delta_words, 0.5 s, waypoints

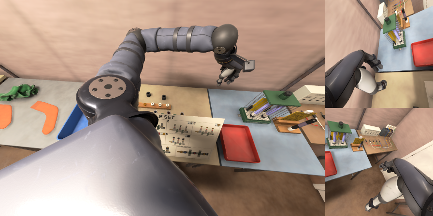R 550 197 -130, 0 100 0, 83 0 55, 96, tips 15 -12 123, 21 106 124, 4 106 125, -13 107 122, -28 104 102. L 280 356 362, 0 100 0, -92 1 -38, 31, tips 15 -24 124, 24 -69 125, 6 -69 125, -10 -40 66, -21 -39 60. Base. Head 57 58. Camera 734, 0 85 53, 100 0 0

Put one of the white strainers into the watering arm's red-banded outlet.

R right 0 L left 121 down 140 away 49 cw 9 open 1t500500500i500499500m501499500r500500501 B500500500
